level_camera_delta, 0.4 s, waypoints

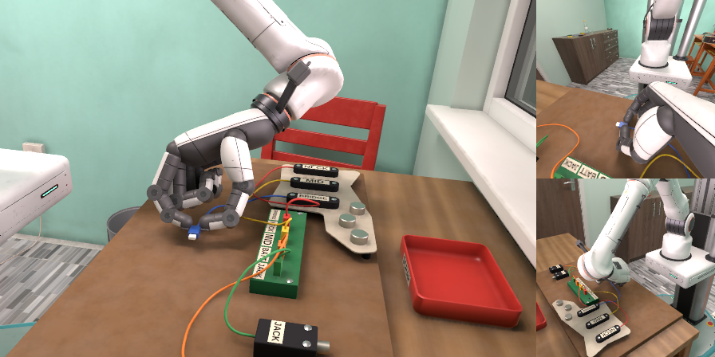R -82 308 514, -7 81 -58, -100 -2 9, 0, tips 24 51 154, 26 81 156, 9 63 90, -14 61 80, -31 59 73. Base. Camera 1106, 2 40 92, 100 -6 0

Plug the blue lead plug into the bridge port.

R496506500499508500501t500503498i500497498m500501500r500500500l501500500 B500500500
